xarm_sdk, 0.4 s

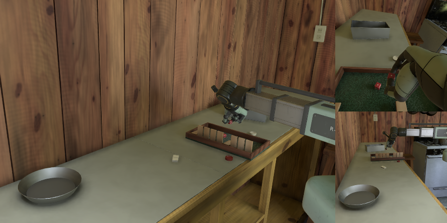R 666 267 997, 38 15 -91, 42 -91 3, 4, tips 18 33 106, 18 59 108, 6 44 63, -10 42 56. Camera -621 685 1487, 94 -10 -32, -10 -99 3
arm.set_servo_cartesian([666.2, 267.0, 996.9, 178.4, -23.9, 25.8])
arm.set_gripper_position(39)
arm.move_thumb(17.7, 32.5, 106.4)
arm.move_index(18.3, 59.5, 108.4)
arm.move_middle(6.1, 44.4, 63.4)
arm.move_ring(-10.1, 42.1, 55.8)

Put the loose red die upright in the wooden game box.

arm.set_servo_cartesian([670.0, 264.1, 968.0, 178.3, -23.9, 25.3])
arm.set_gripper_position(0)
arm.move_thumb(17.6, 35.5, 104.4)
arm.move_index(19.2, 54.3, 104.9)
arm.move_middle(6.1, 44.4, 63.3)
arm.move_ring(-10.1, 42.2, 55.7)
